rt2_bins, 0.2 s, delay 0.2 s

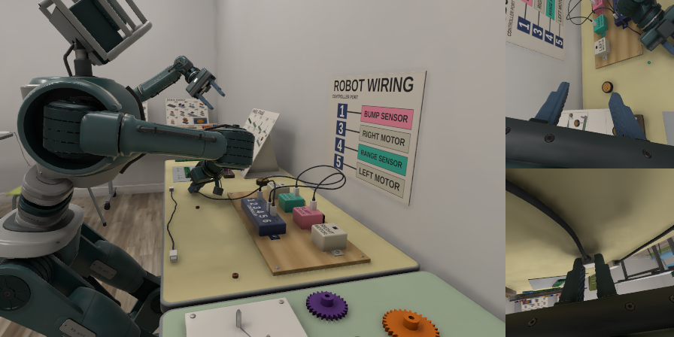R 297 210 20, -39 63 -67, -85 -53 0, 15. L 399 345 320, 51 -59 -62, -64 22 -74, 56. Base. Camera 221 -890 359, 25 94 -24, 97 -25 1

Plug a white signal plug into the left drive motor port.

0 136 124 149 139 104 129 255 128 128 128 128 128 128 126 128 128 128
